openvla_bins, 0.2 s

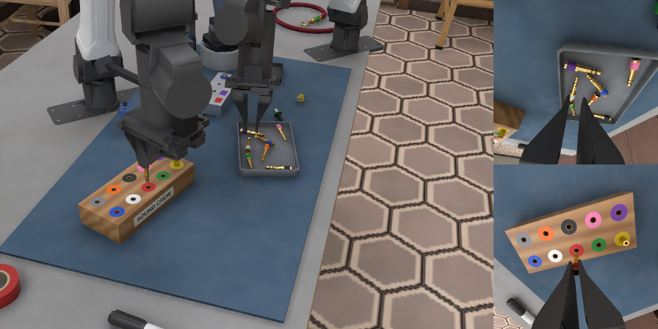R -149 -8 820, -4 80 60, 60 -46 65, 8. L 8 -68 991, -7 96 26, 100 8 -4, 15. Camera 583, 4 -80 -60

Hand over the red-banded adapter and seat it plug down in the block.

128 129 129 128 128 128 0 128 131 131 129 128 128 51
